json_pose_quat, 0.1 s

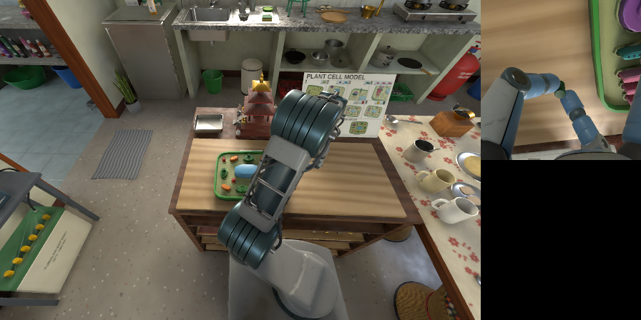R 477 -104 107, 1 -1 -100, 84 54 1, 9, tips 0 -15 158, 112 0 147, 0 13 158, -116 0 145. Base. Camera 14 163 743, 60 0 -80, 0 -100 0
{"arm": {"position": [0.477, -0.104, 0.107], "rotation": [0.005, 0.481, 0.877, 0.000], "gripper": 0.009, "thumb": [0.000, -0.015, 0.158], "index": [0.112, 0.000, 0.147], "middle": [0.000, 0.013, 0.158], "ring": [-0.116, 0.000, 0.145]}, "base": [0.000, 0.000, 0.000]}

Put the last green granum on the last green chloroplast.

{"arm": {"position": [0.458, -0.044, 0.107], "rotation": [0.001, 0.481, 0.877, 0.000], "gripper": 0.000, "thumb": [0.000, -0.011, 0.156], "middle": [0.000, 0.005, 0.155], "ring": [-0.117, 0.000, 0.145]}}
